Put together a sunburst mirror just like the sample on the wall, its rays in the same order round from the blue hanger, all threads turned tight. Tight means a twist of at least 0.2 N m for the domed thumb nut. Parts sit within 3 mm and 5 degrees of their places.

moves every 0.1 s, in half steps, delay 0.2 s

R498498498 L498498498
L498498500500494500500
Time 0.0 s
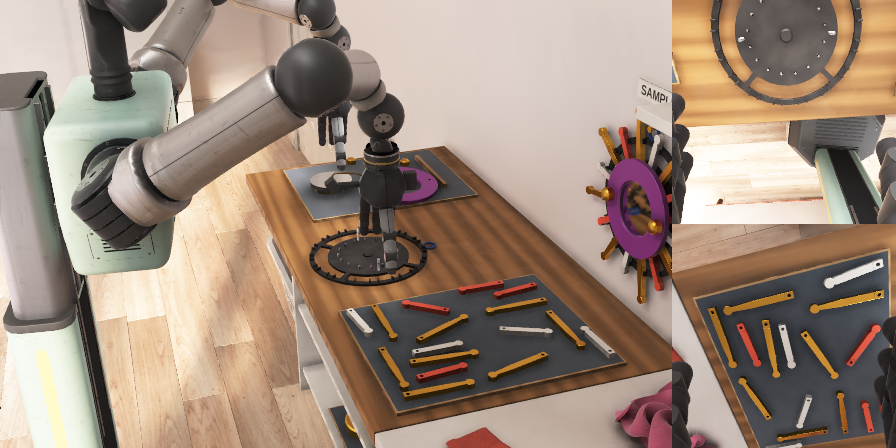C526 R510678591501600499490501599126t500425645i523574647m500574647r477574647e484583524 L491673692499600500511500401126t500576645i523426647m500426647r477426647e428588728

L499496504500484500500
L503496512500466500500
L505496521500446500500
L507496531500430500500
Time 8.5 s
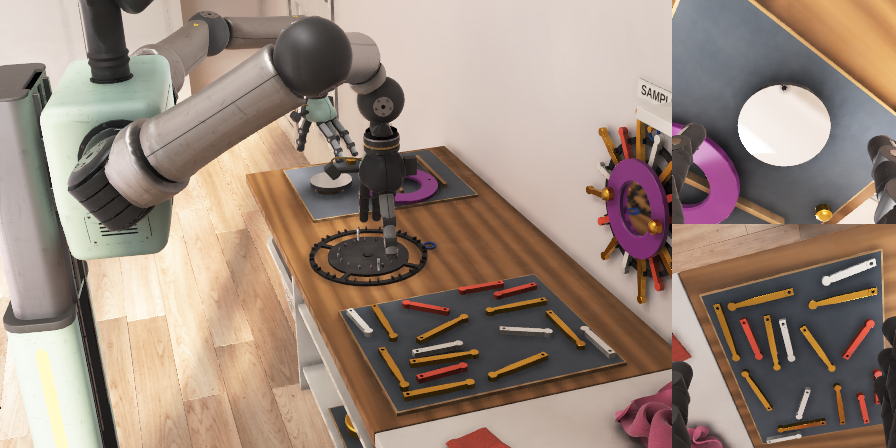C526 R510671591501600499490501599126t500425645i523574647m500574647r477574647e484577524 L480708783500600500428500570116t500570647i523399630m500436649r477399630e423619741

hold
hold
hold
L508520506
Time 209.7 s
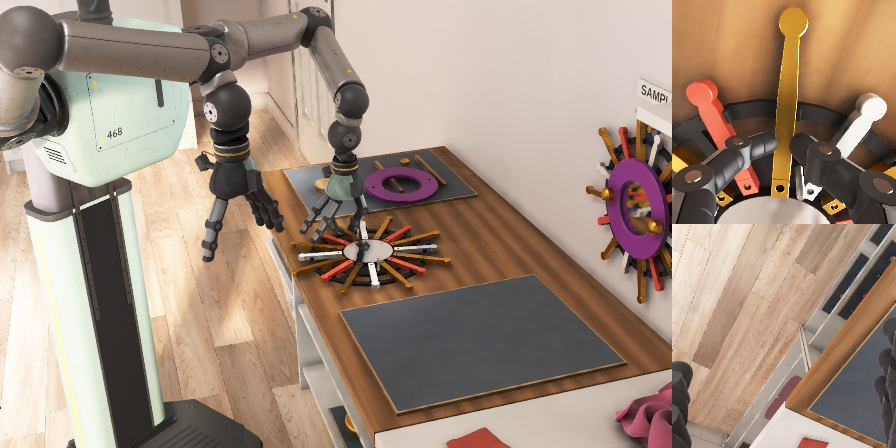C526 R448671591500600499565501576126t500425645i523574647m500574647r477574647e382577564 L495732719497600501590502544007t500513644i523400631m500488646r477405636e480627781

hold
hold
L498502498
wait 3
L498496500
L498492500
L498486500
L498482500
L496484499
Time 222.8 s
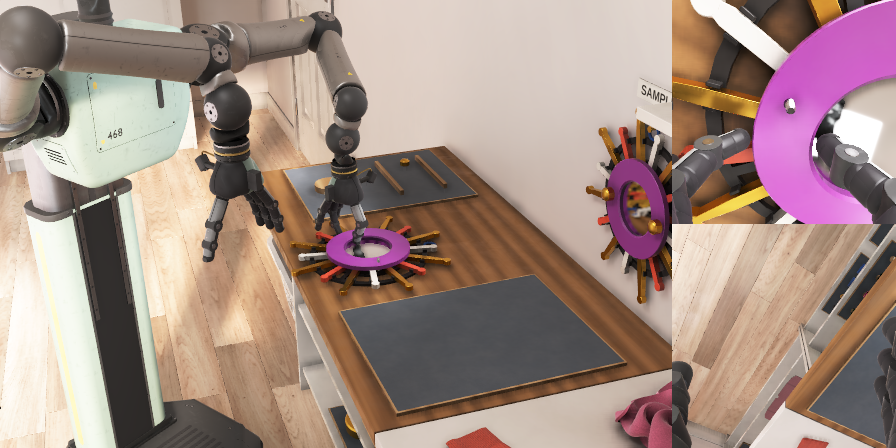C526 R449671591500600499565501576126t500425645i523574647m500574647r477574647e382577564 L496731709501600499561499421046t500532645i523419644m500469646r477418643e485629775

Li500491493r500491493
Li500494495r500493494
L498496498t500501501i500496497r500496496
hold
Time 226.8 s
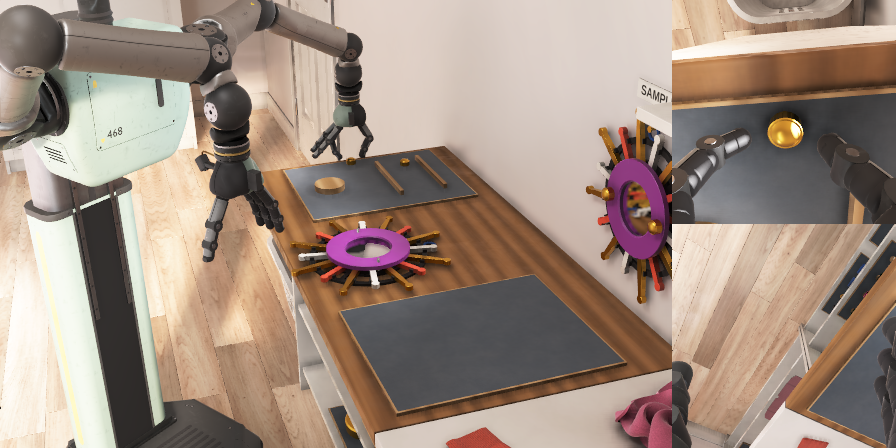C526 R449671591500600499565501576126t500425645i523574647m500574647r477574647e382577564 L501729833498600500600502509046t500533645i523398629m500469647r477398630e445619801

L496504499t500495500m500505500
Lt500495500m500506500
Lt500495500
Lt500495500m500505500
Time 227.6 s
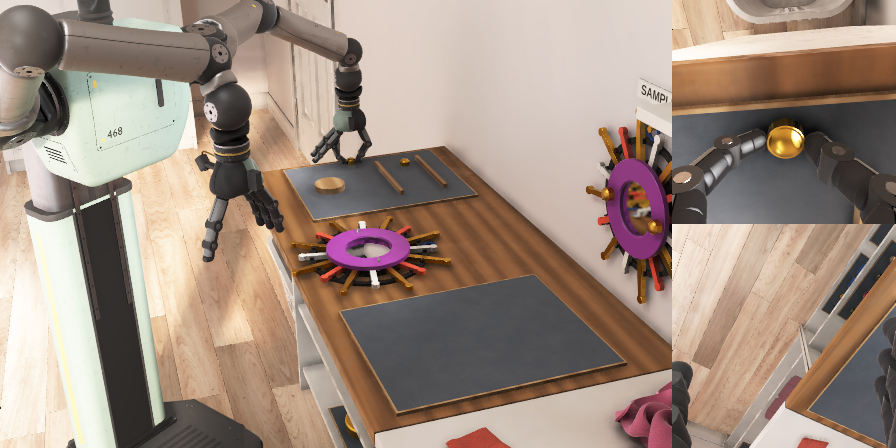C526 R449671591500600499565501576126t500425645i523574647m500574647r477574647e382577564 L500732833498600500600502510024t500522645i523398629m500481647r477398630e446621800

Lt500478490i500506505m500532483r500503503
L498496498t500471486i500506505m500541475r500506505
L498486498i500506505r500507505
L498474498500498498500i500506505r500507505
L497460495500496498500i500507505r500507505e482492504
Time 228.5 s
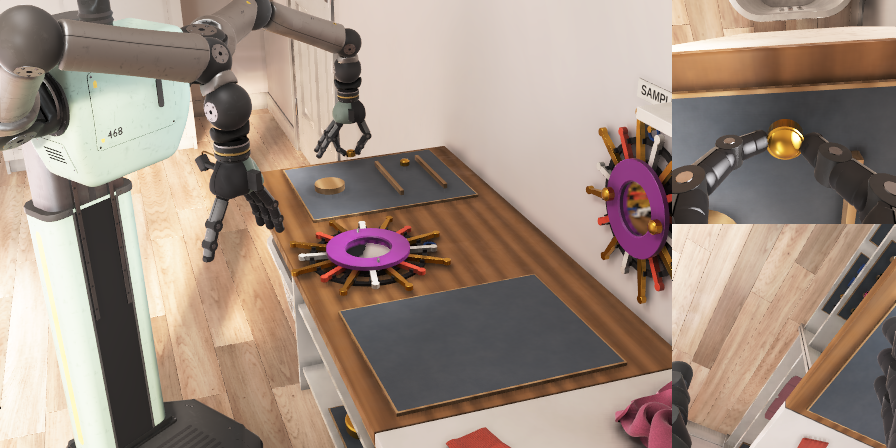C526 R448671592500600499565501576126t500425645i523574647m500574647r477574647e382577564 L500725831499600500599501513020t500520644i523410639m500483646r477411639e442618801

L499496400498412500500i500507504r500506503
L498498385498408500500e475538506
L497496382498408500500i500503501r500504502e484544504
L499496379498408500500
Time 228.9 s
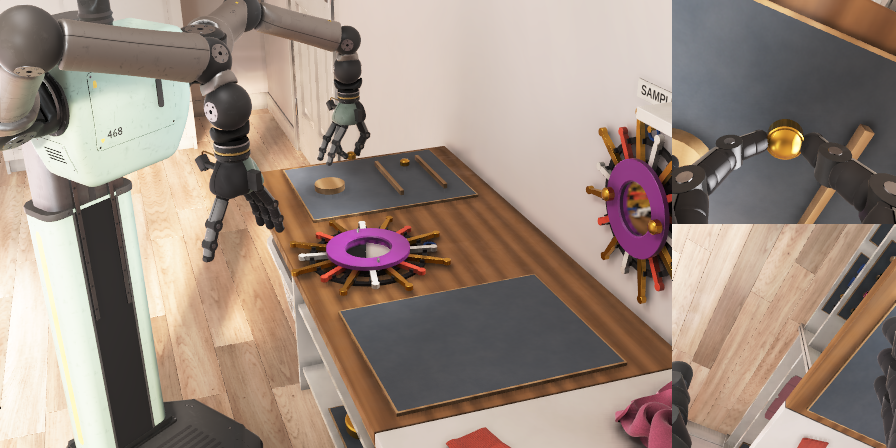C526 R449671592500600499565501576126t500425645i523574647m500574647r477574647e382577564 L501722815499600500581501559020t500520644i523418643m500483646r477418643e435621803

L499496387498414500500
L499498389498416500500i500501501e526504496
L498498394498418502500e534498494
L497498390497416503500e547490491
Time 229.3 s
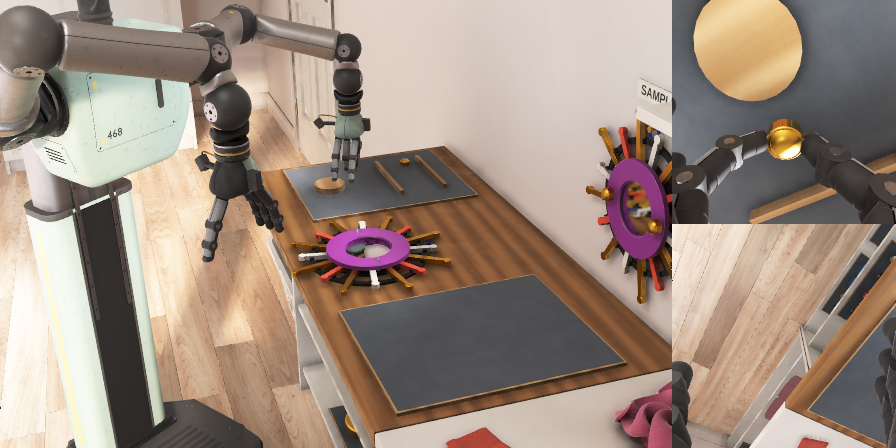C526 R448671591500600499565501576126t500425645i523574647m500574647r477574647e382577564 L501722790500600500526500596020t500520644i523421644m500483646r477421645e433628803

L497498388496414501500e555496487
L496498384498412500500
L497496388498414500500e569494480
L498496392498416500500e576490474
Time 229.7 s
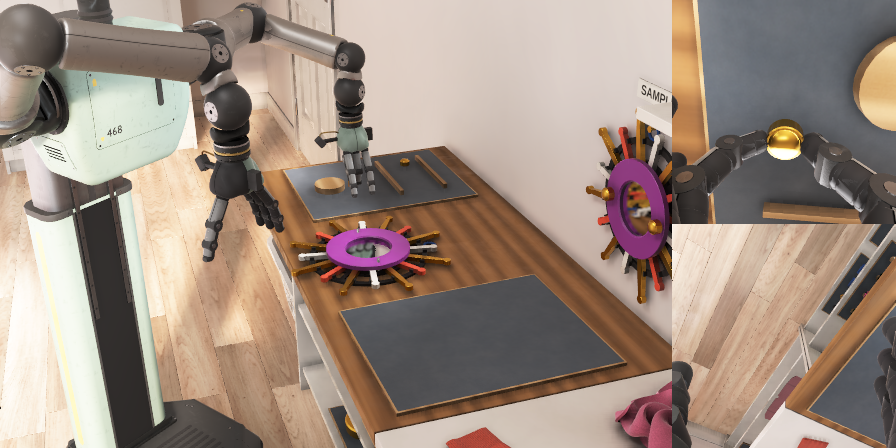C526 R449671592500600499565501576126t500425645i523574647m500574647r477574647e382576564 L501722766500600500465500594020t500520644i523422645m500483646r477422645e442627801

L496498392498416500500
L499498389498414500500
L499500396498414500500
L497500406498418500500
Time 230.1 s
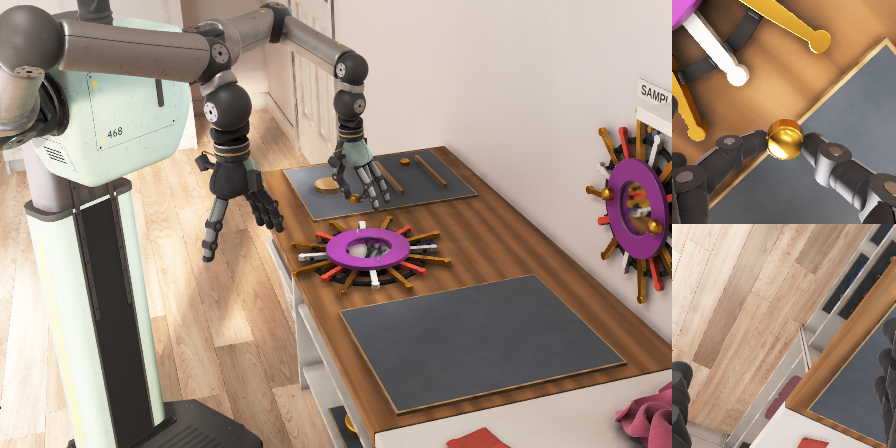C526 R449671591500600499565501576126t500425645i523574647m500574647r477574647e382577564 L501722742501600500416501555020t500520644i523422646m500483646r477422645e458626795

L497502423498428500500
L498502445498448500500
L497500470498470500500
L497498488498486500500
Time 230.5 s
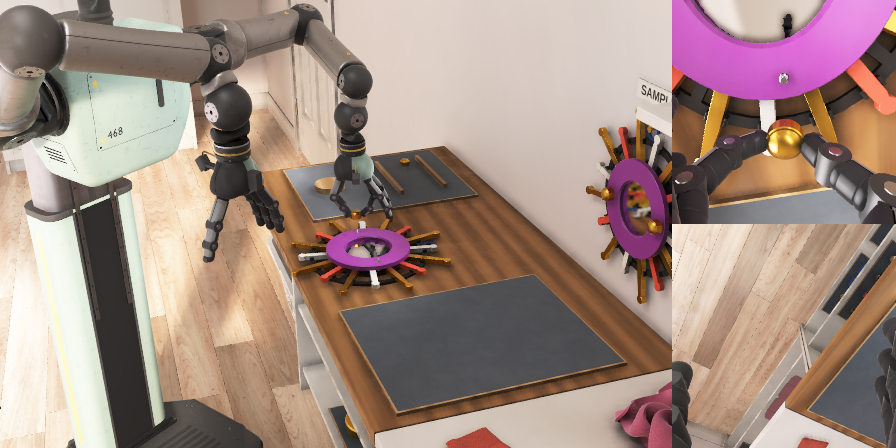C526 R449671591500600499565501576126t500425645i523574647m500574647r477574647e382577564 L501723721501600501400501498020t500520644i523422646m500483646r477422645e476626784

L497498497
hold
hold
L498498498
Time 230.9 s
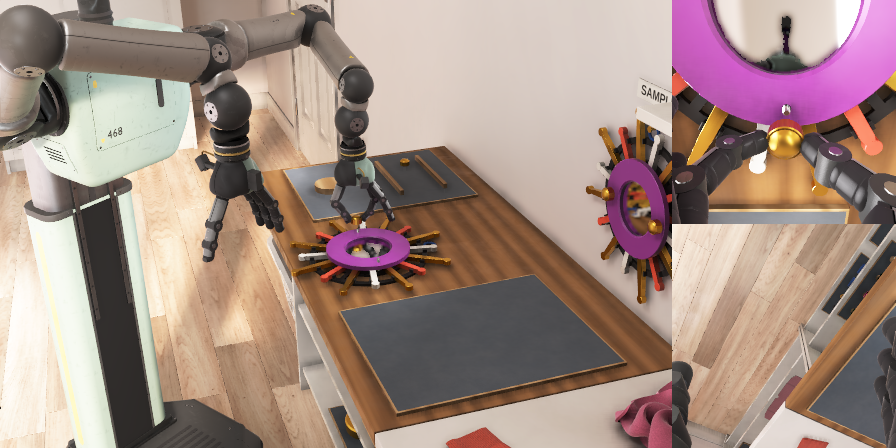C526 R449671592500600499565501576126t500425645i523574647m500574647r477574647e382576564 L501724717501600500401501484020t500520644i523422646m500483646r477422645e479626781

L499498494
L500498490
L500498490
L498498492
L499500494
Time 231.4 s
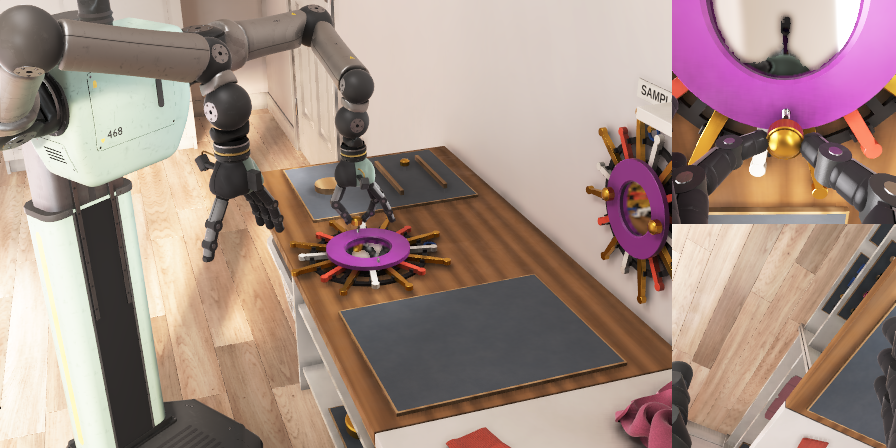C526 R449671591500600499565501576126t500425645i523574647m500574647r477574647e382576564 L502724716501600500401501484020t500520644i523422646m500483646r477422645e480626781

L499500496
L500500498
L499500496
L499502496
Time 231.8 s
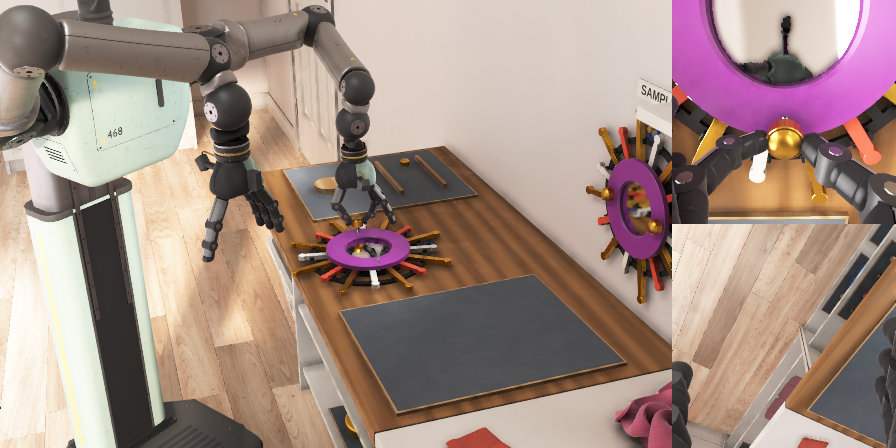C526 R449671591500600499565501576126t500425645i523574647m500574647r477574647e382576564 L502724715501600500401501484020t500520644i523422646m500483646r477422645e481626779

L500504498
L500506498
L498506498
L495508497
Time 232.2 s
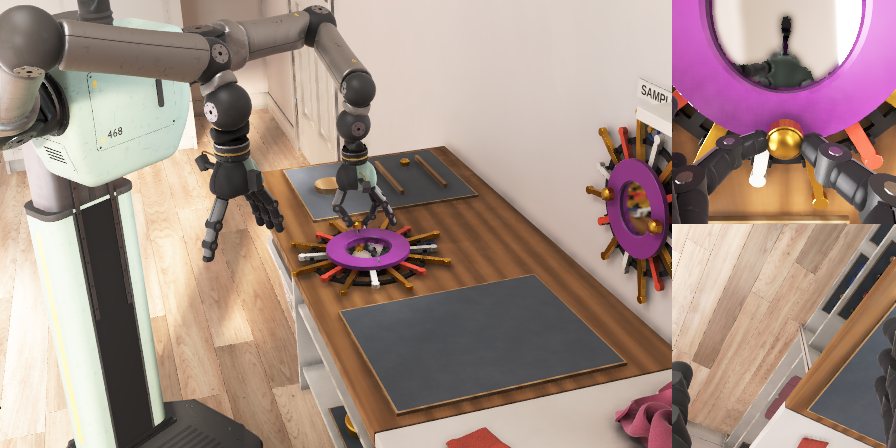C526 R449671591500600499565501576126t500425645i523574647m500574647r477574647e382576564 L502725714501600500401501484020t500520644i523422646m500483646r477422645e482626779

L498496500
L498492500
hold
hold
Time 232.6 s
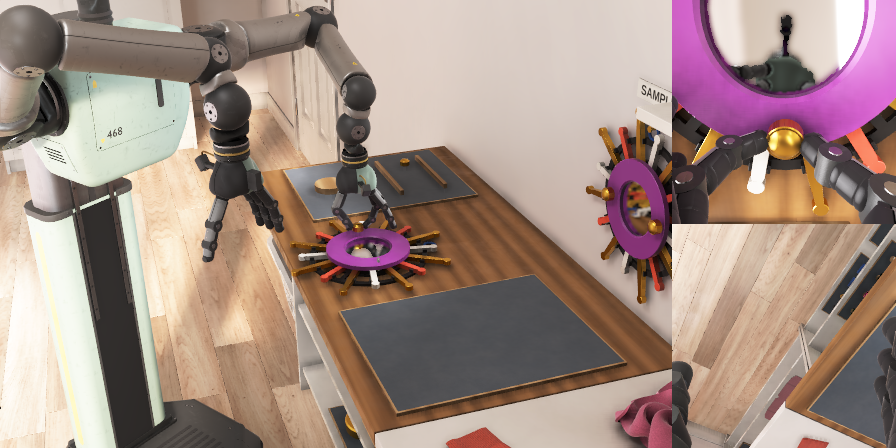C526 R449671591500600499565501576126t500425645i523574647m500574647r477574647e382576564 L502726714501600500401501484019t500520644i523422646m500483646r477422645e483626778

hold
hold
L498494500
L498490500
L498490500
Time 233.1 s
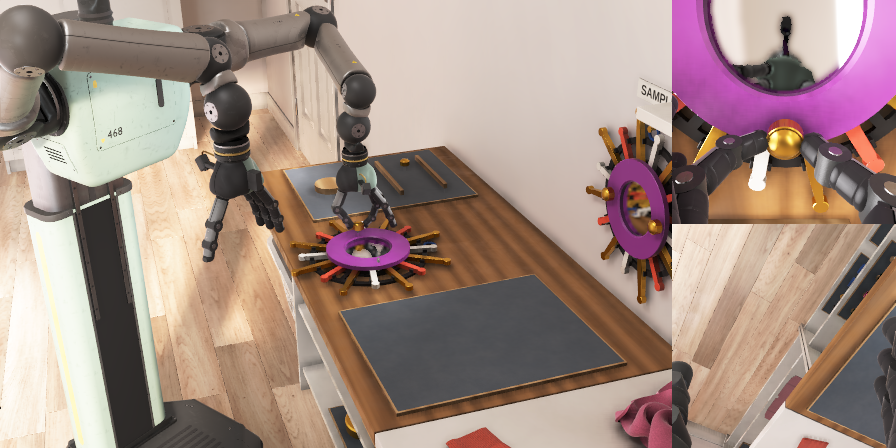C526 R449671591500600499565501576126t500425645i523574647m500574647r477574647e382576564 L502726714501600500401501484020t500520644i523422646m500483646r477422645e483626778

L498494500500500502500
hold
L498498498
hold
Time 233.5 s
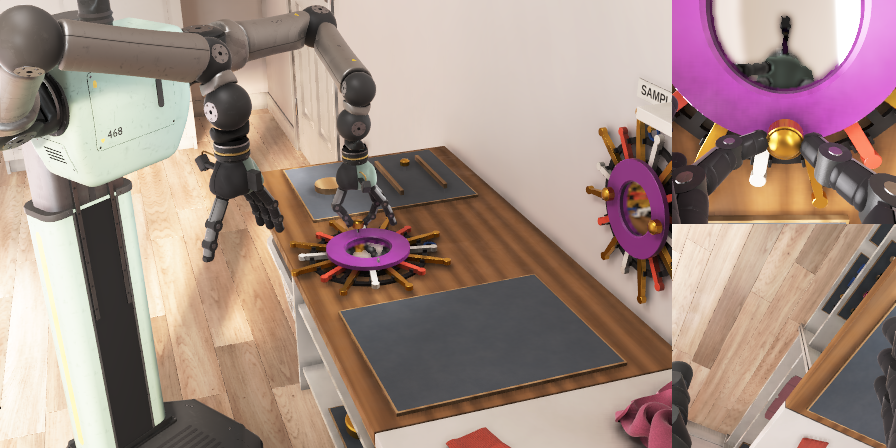C526 R448671592500600499565501576126t500425645i523574647m500574647r477574647e382576564 L502725714500600500401500484020t500520644i523422646m500483646r477422645e482626779

hold
hold
L496498501
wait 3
L498498498500508498500
L497498497500524498500
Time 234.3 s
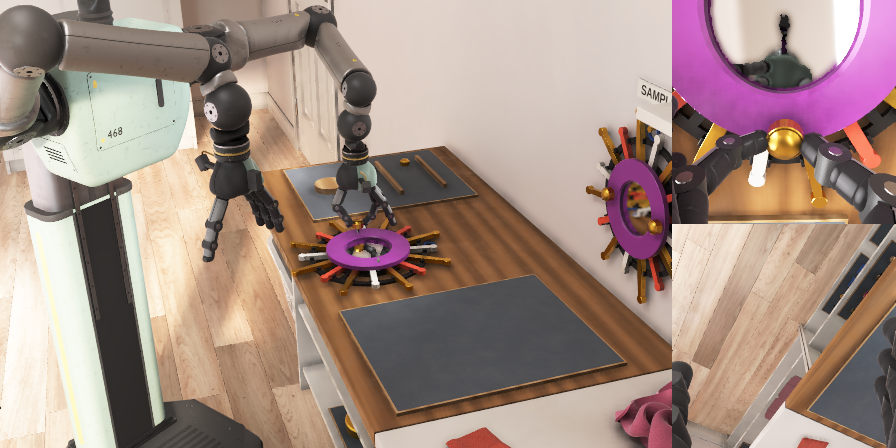C526 R449671591500600499565501576126t500425645i523574647m500574647r477574647e382576564 L502725714500600500401500484020t500520644i523422646m500483646r477422645e482626778

L495496497500526500500
L496496499500514500500
L498500500
L498504500
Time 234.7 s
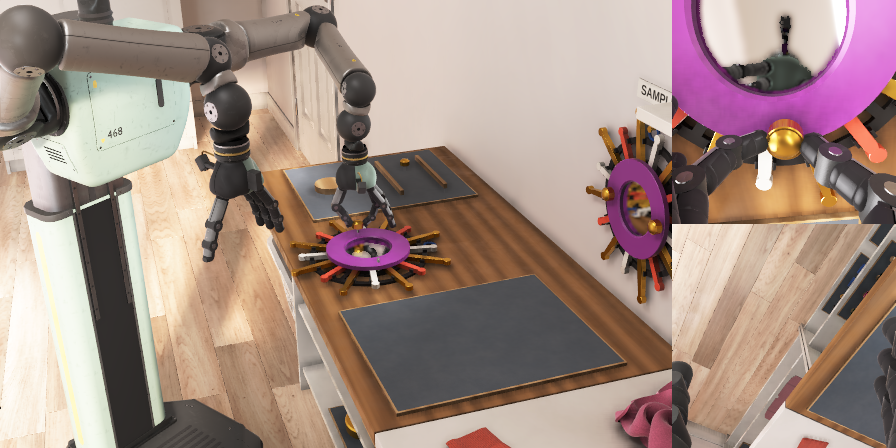C526 R449671591500600499565501576126t500425645i523574647m500574647r477574647e382576564 L502725714500600500400500495020t500520644i523422646m500483646r477422645e483626778

L498508500
L498508500
L498508500
L498506498
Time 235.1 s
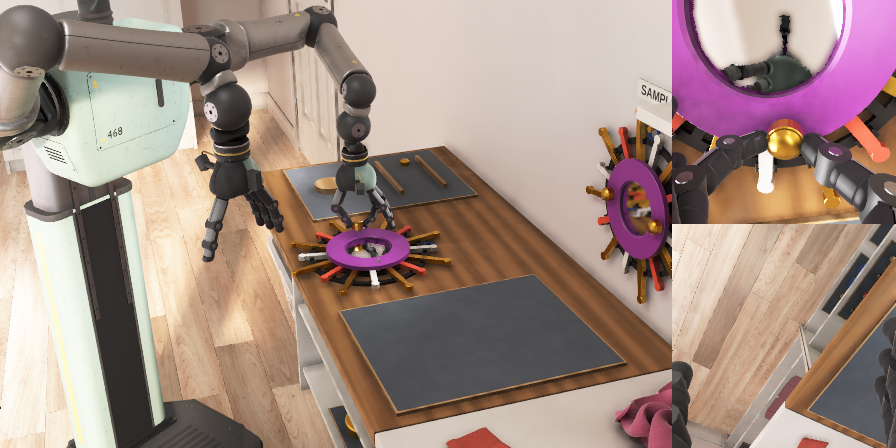C526 R449671592500600499565501576126t500425645i523574647m500574647r477574647e382576564 L502726714500600500400500498020t500520644i523422646m500483646r477422645e483626778

L496504499
L498498500
L498496500
hold
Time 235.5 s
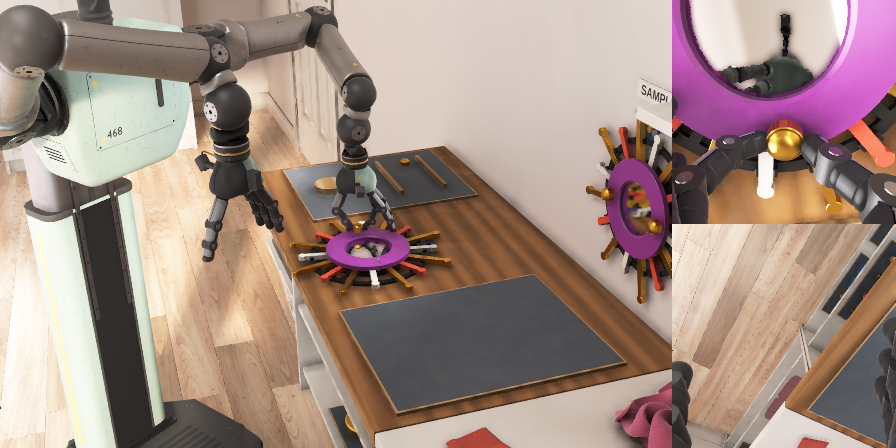C526 R448671592500600499565501576126t500425645i523574647m500574647r477574647e382576564 L502727714501600500400501498019t500520644i523422646m500483646r477422645e483626778

hold
hold
hold
L496498499500522500500
L496498499500550500500
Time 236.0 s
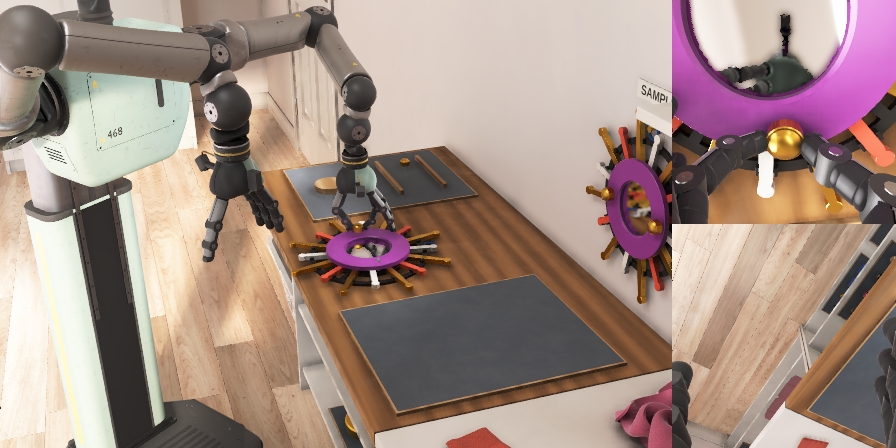C526 R449671592500600499565501576126t500425645i523574647m500574647r477574647e382576564 L502727714500600500400500498019t500520644i523422646m500483646r477422645e483626778

L496498499500578500500
L495498497502600500500
L495498497502608500500
L495498497500612500500
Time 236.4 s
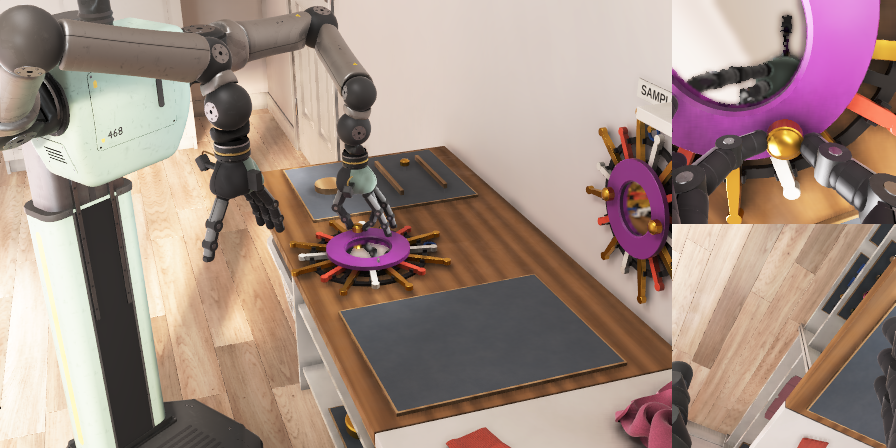C526 R449671592500600499565501576126t500425645i523574647m500574647r477574647e382576564 L502727714500600500409500541020t500520644i523422646m500483646r477422645e483626778

L494498499500610500500
L494498499500610498500
L494500499502612498500
L494498499502610500500
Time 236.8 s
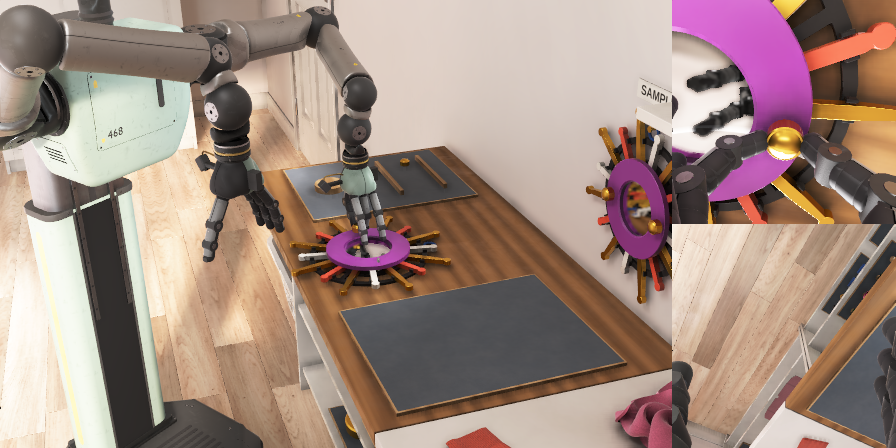C526 R449671592500600499565501576126t500425645i523574647m500574647r477574647e382576564 L502727713500600500458500591019t500520644i523422646m500483646r477422645e483626778

L492498500502614500500
L492500500500612500500
L492498502500610500500
L492498502502612498500
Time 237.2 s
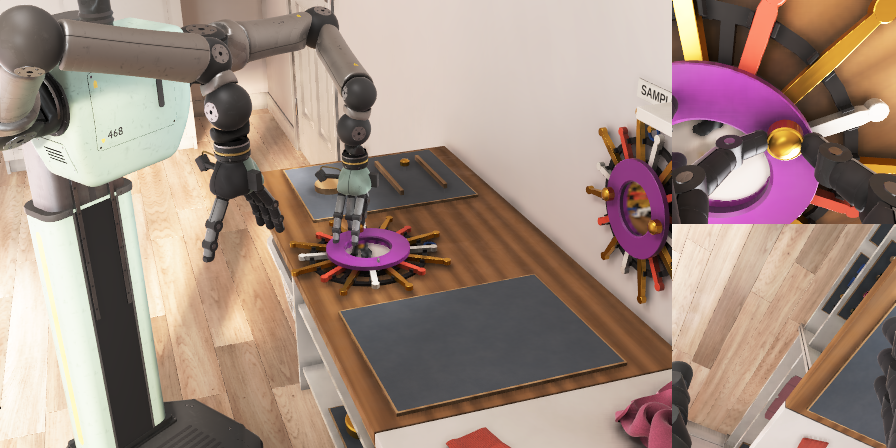C526 R449671591500600499565501576126t500425645i523574647m500574647r477574647e382576564 L502727713500600500549500587019t500520644i523422646m500483646r477422645e483626778

L492500502502614498500
L494500501502612498500
L495500503502612500500
L495498503502610500500
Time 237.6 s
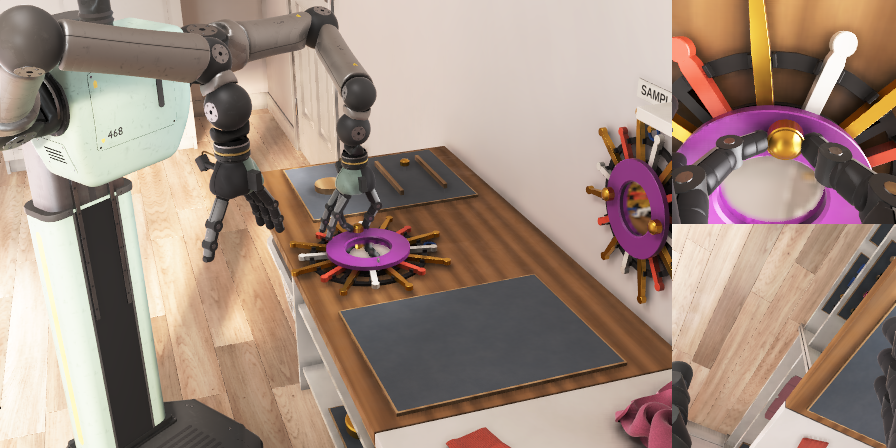C526 R449671591500600499565501576126t500425645i523574647m500574647r477574647e382576564 L502727713500600500594500533019t500520644i523422646m500483646r477422645e483626778

L495500503502612498500
L495500503500610498500
L497498503500612498500
L497500503500612498500
